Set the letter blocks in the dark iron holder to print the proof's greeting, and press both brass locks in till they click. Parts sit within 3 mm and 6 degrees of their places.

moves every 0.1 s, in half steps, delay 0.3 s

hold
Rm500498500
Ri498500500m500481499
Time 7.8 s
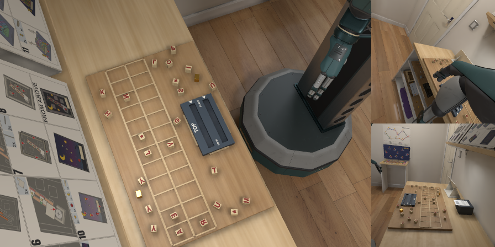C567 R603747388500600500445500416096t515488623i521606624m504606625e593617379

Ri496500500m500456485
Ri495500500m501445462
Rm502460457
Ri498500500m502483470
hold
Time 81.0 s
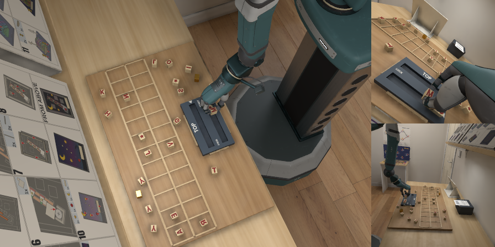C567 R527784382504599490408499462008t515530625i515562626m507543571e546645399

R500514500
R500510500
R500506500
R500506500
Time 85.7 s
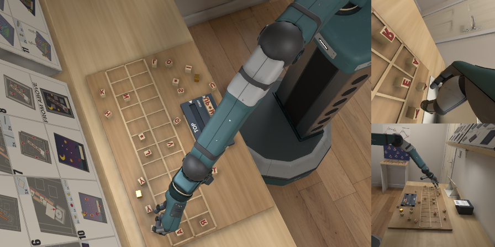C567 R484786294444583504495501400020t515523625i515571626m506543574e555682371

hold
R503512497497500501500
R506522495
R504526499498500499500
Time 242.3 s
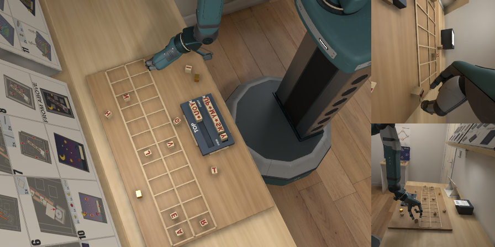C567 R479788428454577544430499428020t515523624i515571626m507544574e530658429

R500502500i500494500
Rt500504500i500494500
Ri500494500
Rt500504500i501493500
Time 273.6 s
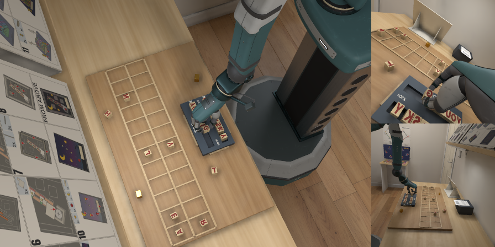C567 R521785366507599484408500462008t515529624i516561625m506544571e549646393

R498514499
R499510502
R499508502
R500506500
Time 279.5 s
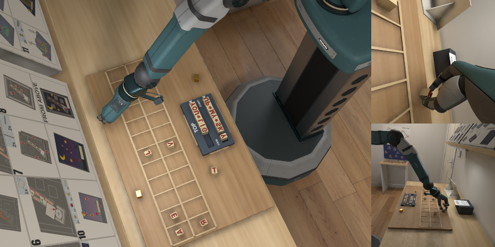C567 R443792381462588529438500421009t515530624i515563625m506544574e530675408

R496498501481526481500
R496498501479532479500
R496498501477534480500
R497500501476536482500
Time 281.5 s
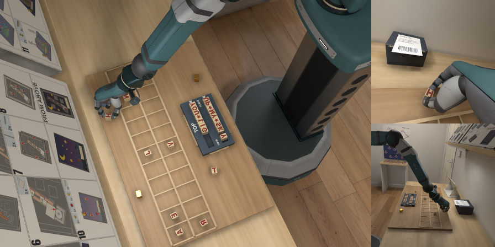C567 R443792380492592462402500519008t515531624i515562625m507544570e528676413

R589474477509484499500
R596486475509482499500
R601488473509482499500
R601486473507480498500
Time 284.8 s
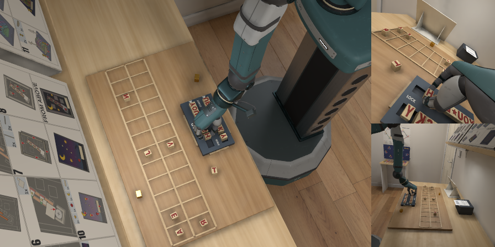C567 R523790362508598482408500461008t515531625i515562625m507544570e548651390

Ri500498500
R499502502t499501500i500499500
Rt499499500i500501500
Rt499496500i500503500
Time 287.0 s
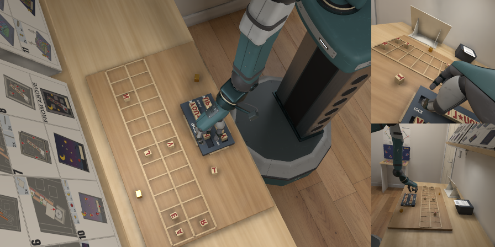C567 R525785354509595469405499470015t515526624i515568625m506544571e552649387

R510512476
hold
hold
hold
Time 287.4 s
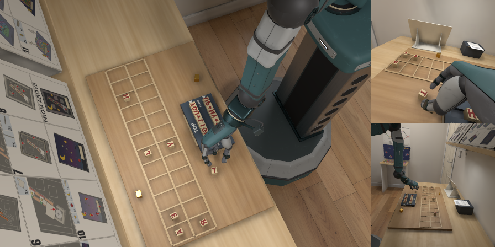C567 R529787339511585449402500480017t515524624i515569625m507544574e555656379

R492502493497500501500
R485506487
R488516492
R494522498500500500500
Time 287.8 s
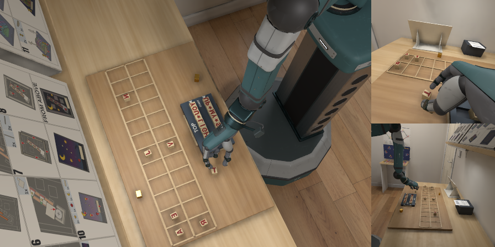C567 R529787337511584447402500480017t515524624i515569625m507544574e555657378

R499522502
R500516500t500505500i500496500
R500510500
Ri500495500
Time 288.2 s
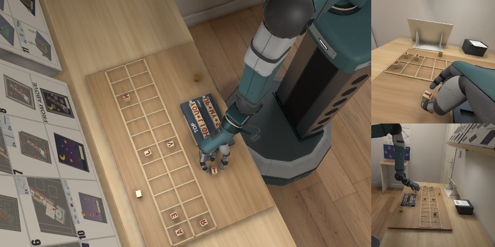C567 R527791336510584446402499481018t515524624i515569625m507544574e554661377

Rt500504500i500495500
R499500502t500504500i500495500
Ri500495500
Rt500504500i501495500
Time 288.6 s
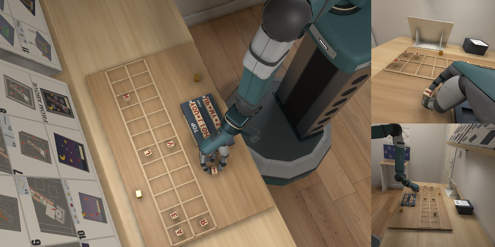C567 R527793336510584446402499481011t515529624i515565625m507544574e554663377

Rt499500500i500499500
Rt500502499i500498499m500500499
Rm500500498
R500502500502498501500t500504499i500496499m500500497
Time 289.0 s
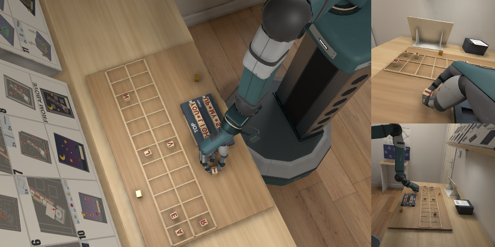C567 R527793336510584446402499481005t516532625i516560626m507544574e554663377

R499500497514488502500
R499498496527476506500
R500498494536464513500m500500499
R500498494541456517500
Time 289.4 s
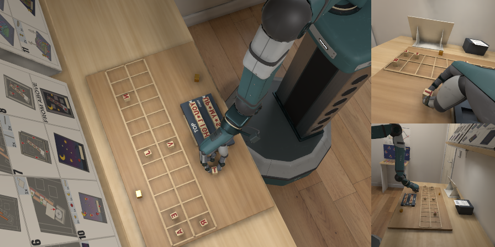C567 R527793336510585448402499479005t515532624i516560625m507544572e554663377

R500498494540450519500
R500500494535448521500
R502500494530448524500
R504500495528446525500
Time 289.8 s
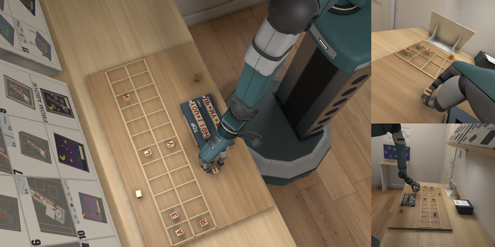C567 R527793336512596476412499452005t515532624i516560626m507544571e556658377

R505502497527446529500
R505502497522446530500
R507504498519448533500
R506504500516448536500
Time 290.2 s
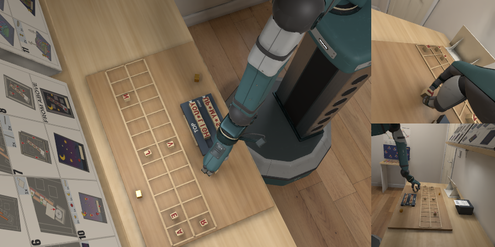C567 R527793336497600501437499422005t515532624i516560626m507544571e558656377

R506506502513450540500
R506506502510454543500
R506504502506460542500
R506504502504468535500t501502500i500498500
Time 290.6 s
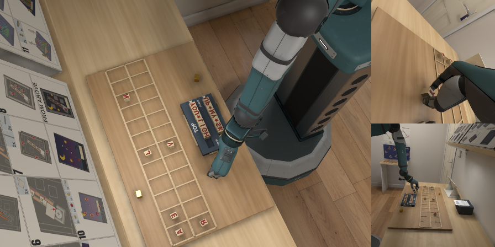C567 R527794336469595508472499404005t515532624i516560626m507544571e559657375

R504504501502482521500t500501500i500499500
Rt500499500i500501500
Rt500497500i500503500
Rt500495500i500505500
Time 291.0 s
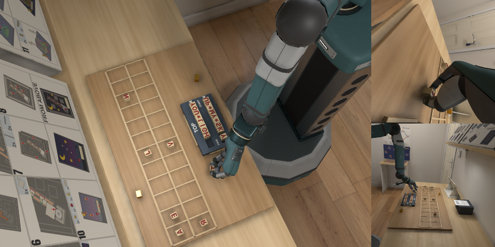C567 R527794336443582500499500400005t515532624i515560626m507544571e560661372

Rt500492500i499509500m500500502
Rt500495500
Ri500504500m500500502
Rm500500502
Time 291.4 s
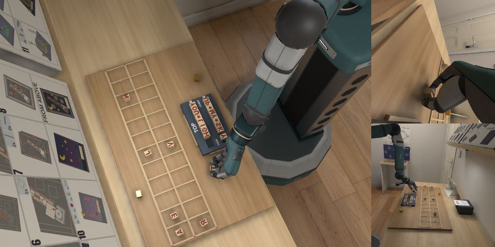C567 R527794336442581500500500400011t515528624i516564626m507544571e560662372

hold
R500496500t500498500i500501500
R498484499500504494500
R498472499500510487500
R494472500496524472500
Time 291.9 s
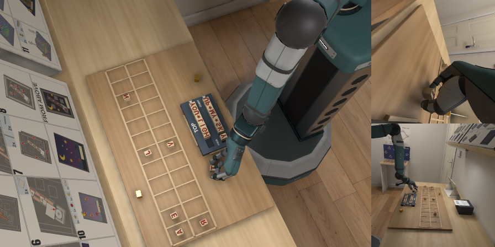C567 R527794336442581500500500400018t515524624i515570626m507544574e560662372

R492482500494540458500
R492486500491548453500
R492486500488552457500
R495488503483554461500
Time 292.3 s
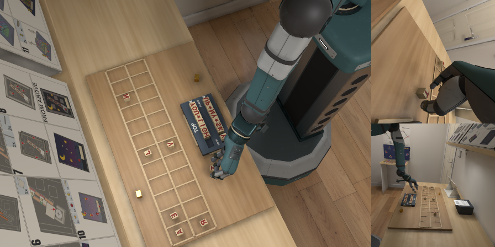C567 R527790336455589505487499401020t515522624i515570626m507544574e561656374

R496490505480556464500
R497492510477556466500
R497492510474556469500
R500496513471556472500
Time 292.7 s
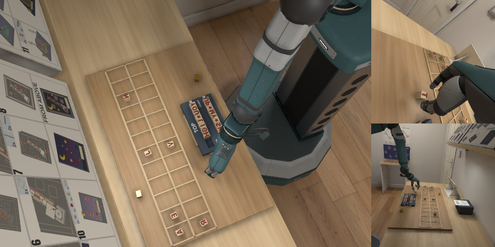C567 R527788336488599506450499414020t515522624i515570626m507544574e560651377

R502500515468554475500
R504502516463554478500
R505502516460552481500
R508504515455548484500
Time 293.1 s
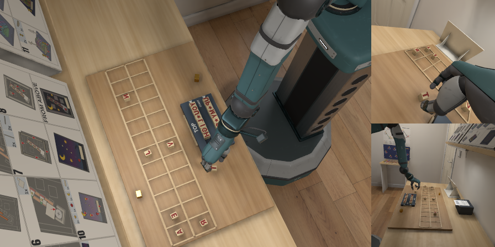C567 R528786337509599486419499442020t515522624i515570626m507544574e559650380

R508506515454544488500
R506506514459534491500
R503508509466524494500
R501506504480512498500
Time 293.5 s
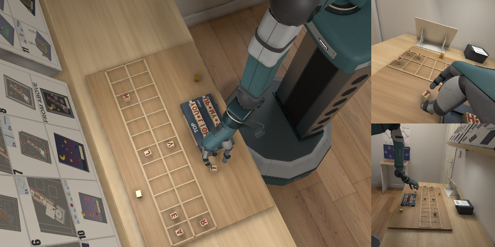C567 R529786339511587452403499476020t515522624i515570626m507544574e556654379

hold
hold
R500500500500500500500
R499500497
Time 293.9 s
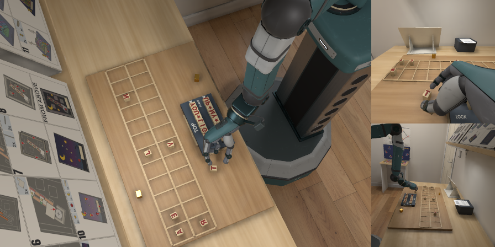C567 R530787340505576435400499491020t515522624i515570626m507544574e553662378

R491504489496502499500
R481510480494504498500
R486516485
R495518494498502499500
R500518500
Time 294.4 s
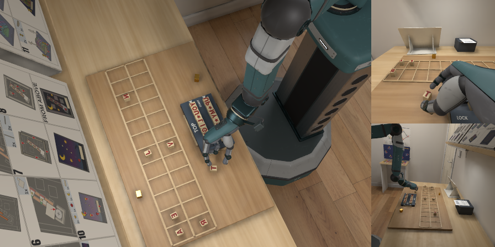C567 R529788339505575434400500492020t515522624i515570626m507544574e553663378

R499516502t501506500i500493500
R499510502
Rt500505500i500493499
Rt500505500i501492499
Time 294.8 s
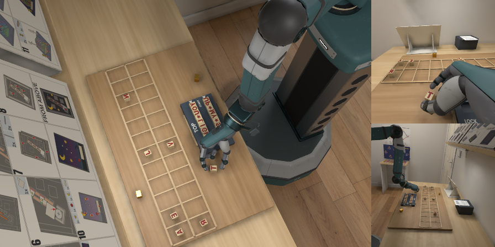C567 R527791337505573432400500493020t515522624i515570626m507544574e552667377

hold
Rt500500499i500499500
Rt500502499i500499499m500500499
Rm500500498
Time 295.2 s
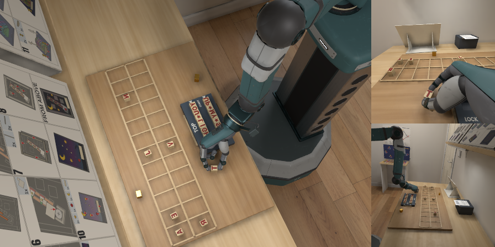C567 R527792337505573432400500493010t515529625i516562625m507544574e552668376

R500500500502498501500t500504499i500497499m500500497
R499500497512492502500
R497498497524486503500t500504500
R499496497532478504500
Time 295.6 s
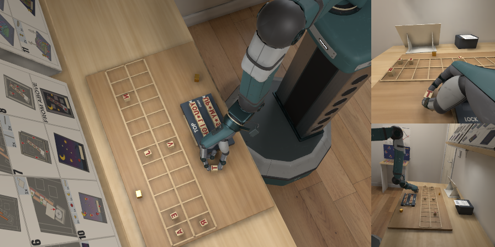C567 R527792337505573432400500493009t515529624i516561625m507544573e552668376

R499496497536474505500
R499498496535470509500
R499498496534466511500
R497498495532464512500
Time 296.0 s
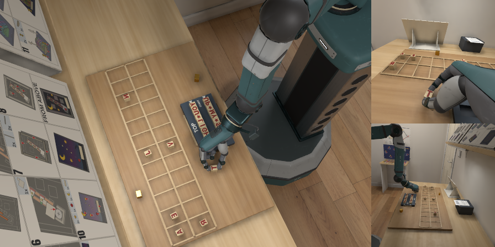C567 R527792337509583445401500483009t515529625i515561625m507544571e553663377

R499498496529466513500
R501498496524468512500
R501496498520474510500
R500480500511486505500
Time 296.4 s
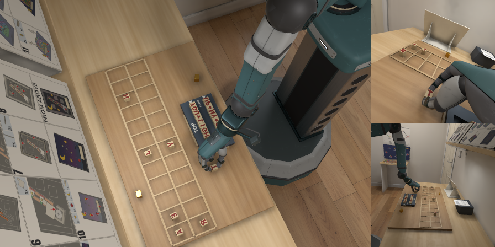C567 R527793337512595470408499460008t515529625i515561625m507544571e555657378

R498462506502498501500
R497454530498510499500
R494458559497516497500
R491474577495522496500
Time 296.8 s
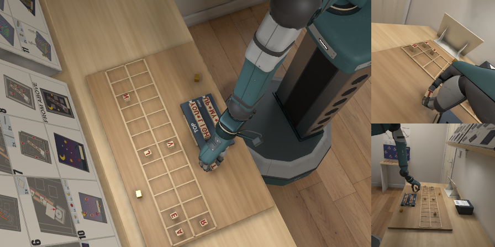C567 R527791337510599486417500444008t515529625i515561625m507544571e556654379

R490492581494524498500
R492506567496518499500
R494514546498512499500
R496512526498508499500
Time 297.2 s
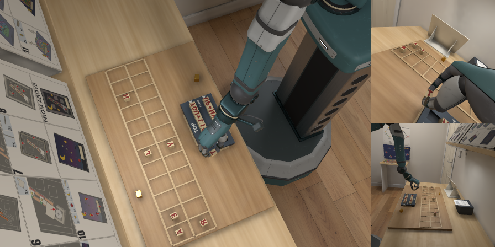C567 R525783348510598482412500453008t515529625i515561625m507544571e556645385

hold
hold
hold
R499506497504496499500
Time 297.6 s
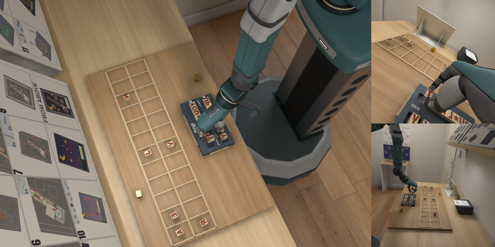C567 R524784358508597479408499462008t515529625i515561625m507544571e552647389

R497514495506492502500
R499516497504494501500
R500514500502498501500
R500510500
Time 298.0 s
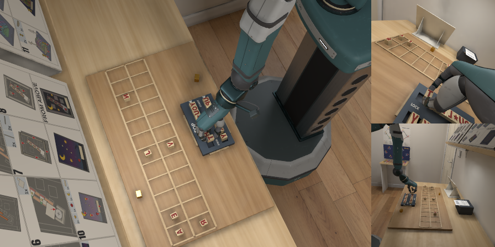C567 R524785358509598480408500461008t515529625i515561625m507544571e552647389

R500508500
R500506500
R500506500
R499508502
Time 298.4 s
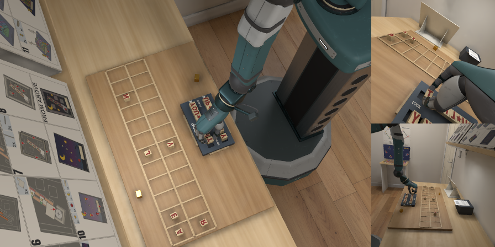C567 R524788358508598482409500459008t515529625i515561625m507544571e551650388

R499508504
R498506508502500501500
R496504511
R497502510502500501500
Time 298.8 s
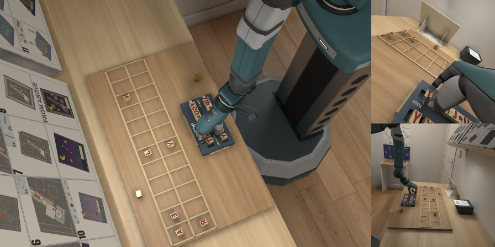C567 R524790358508598482409500459008t515529625i515561625m507544571e550651388

R498500506t500503499i500498500m500500499
Rt500501500i500499500
Rt500499500i500501500m500500501
Rt500496500i500503499m500500501
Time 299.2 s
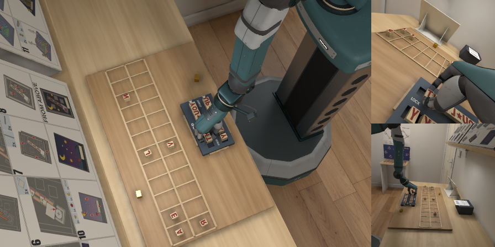C567 R523791360508598483409500459008t515529625i515561625m507544571e549652388

Rt500494500i500505500
Ri500506500m500500501
Rt500498500m500500502
hold
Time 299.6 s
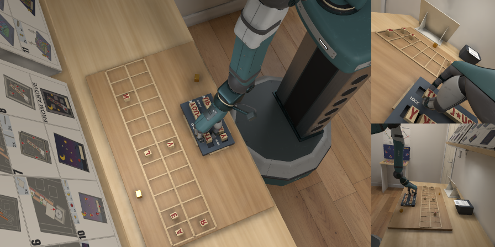C567 R523791360508598483409500459011t515528625i515563625m507544571e549652388

Rt500501500
Rm499499501
hold
hold
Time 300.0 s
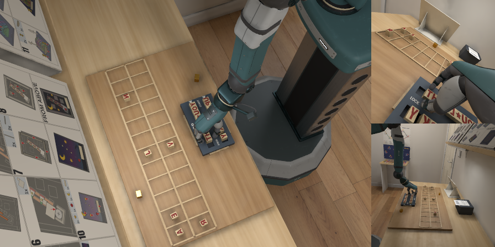C567 R523791360508598483409500459017t515525625i515569625m506544574e549652388

R504482501
R516464503496502499500
R544472507492504498500
R567494512490504497500
R553516510492504498500
R528530504
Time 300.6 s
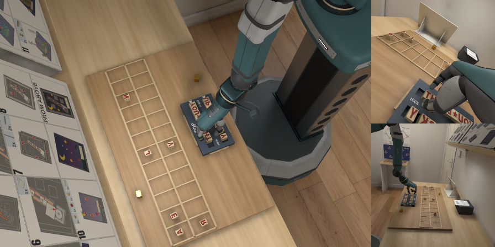C567 R526786360508598481408500460016t515525625i516569625m506543574e551648389

R508528500499502497500
R503516499
R502506501500500500500
hold
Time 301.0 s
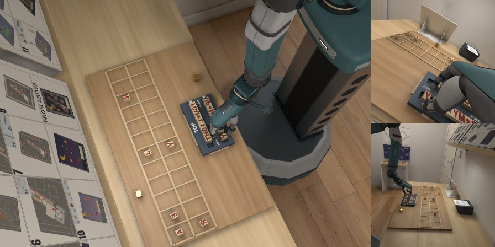C567 R535790362509597477408500462016t515525625i516569625m506543574e552651386

Rt500506500i500496500
hold
Ri500495500
Rt500506500i500495500
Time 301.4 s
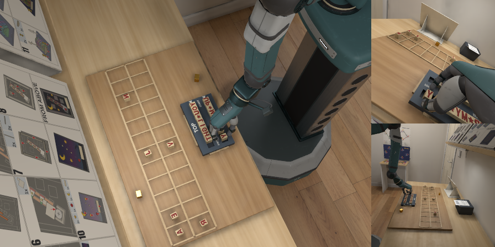C567 R535791362510597476408500462016t515525625i516568625m506543574e551653385

Rt500506500i500495500
Rt500502499i500495500
Rt500506498i500496499
Rt500511497i501491497m500500497
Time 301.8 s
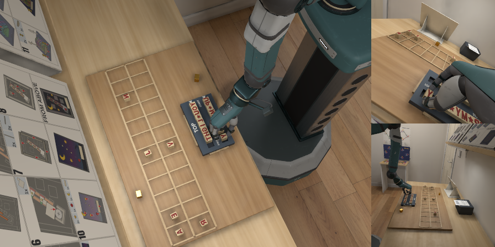C567 R535791362510597476408500462008t516530625i516563626m506543574e551653385

Rt501516495i502488495
Rm500500497
Rt501516495i502488496m500500497
R497500503m500500497
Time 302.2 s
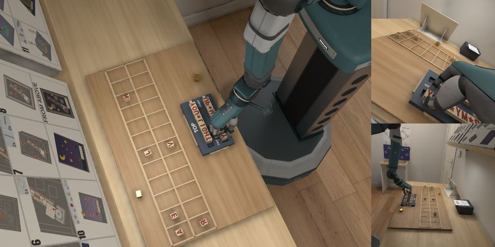C567 R535791362510597476408500462007t516531625i515561625m506543573e551653385

R496500505t500515496i502487496m500500497
R496500507502500501500t500513497i502489497m500500497
R496500507t500514496i502488496m500500497
R496500505t500515496i502487496m500500497
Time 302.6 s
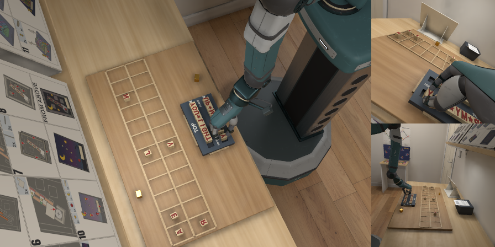C567 R535791362510597477407500462006t516532624i516561625m506543569e551653385

R496500505m500500497
R496500507501500503500
R496502505m500501498
hold
